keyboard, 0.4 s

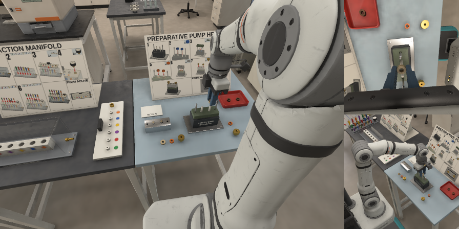R 154 436 473, 1 100 0, 17 0 -98, 20. Camera 1423, 0 74 67, 100 0 0

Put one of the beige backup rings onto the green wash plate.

> a1 f6 x4
